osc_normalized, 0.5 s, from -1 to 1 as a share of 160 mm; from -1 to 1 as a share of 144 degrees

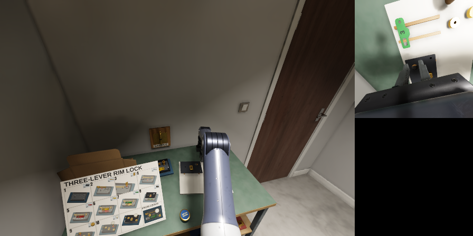R 630 -254 82, -1 0 -100, -97 23 1, 26. Base. Camera 29 124 776, 84 -27 -47, -31 -95 0

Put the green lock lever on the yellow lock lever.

[-0.105, -0.620, -0.072, 0.000, 0.002, -0.024, 0.52, 0.000, 0.000, 0.000]
